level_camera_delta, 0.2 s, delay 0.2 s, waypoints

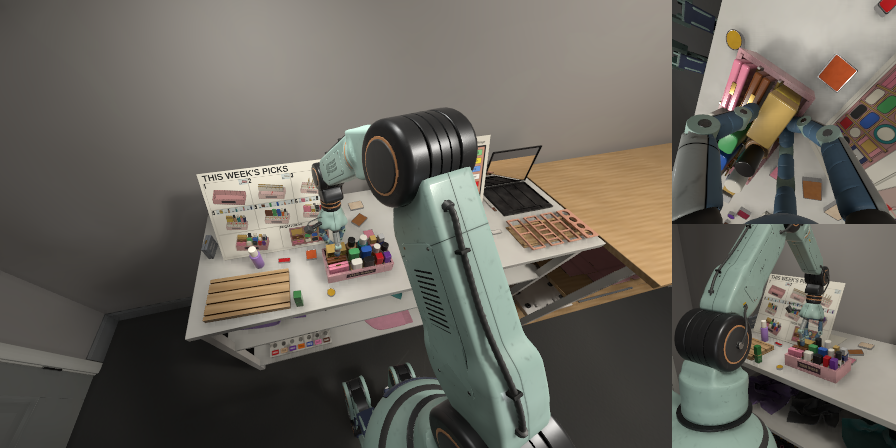R -5 618 425, 6 97 -23, -23 24 94, 24, tips 0 -39 147, 6 8 148, -7 8 147. Base. Camera 693, 0 77 64, 100 0 0

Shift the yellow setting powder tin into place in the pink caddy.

R502498498500499500485t500511497i489489492m511490492 B500500500
